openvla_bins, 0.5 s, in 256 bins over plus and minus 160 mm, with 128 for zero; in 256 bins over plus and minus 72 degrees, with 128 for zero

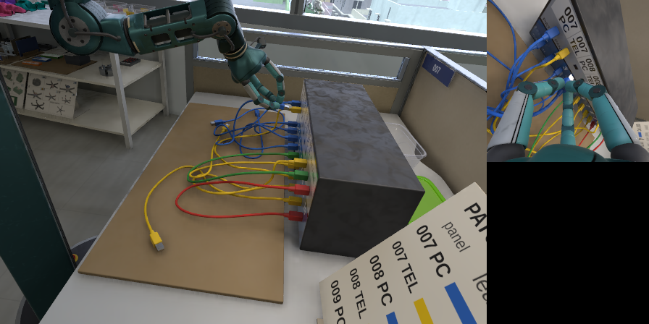R 84 -154 750, 66 65 37, 29 23 -93, 5, tips 0 -15 151, 3 2 150, -12 7 152. Base. Camera 442, 7 -82 -57

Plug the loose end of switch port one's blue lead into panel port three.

144 143 136 128 129 129 0 128 124 130 130 130 129 124 131 131 128 128 128
